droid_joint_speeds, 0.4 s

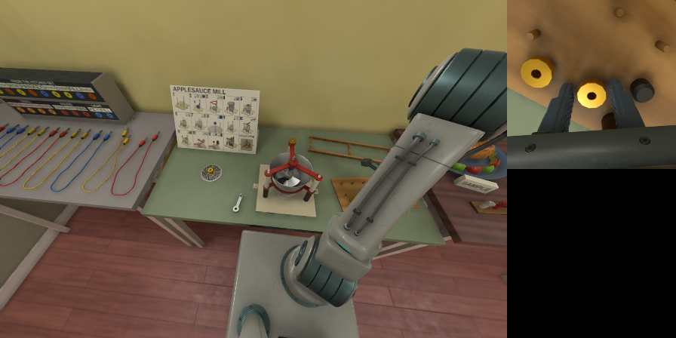R joints 25 25 -18 126 15 31 -104, 361 -262 23, 0 0 -100, 76 -65 0, 37. Torso joints 450. Base. Camera -4 159 651, 58 7 -81, 12 -99 0

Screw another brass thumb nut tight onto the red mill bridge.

[-0.01, -0.01, -0.01, 0.00, -0.01, 0.01, 0.02, 0.87, 0.000, 0.000, 0.000, 0.000]
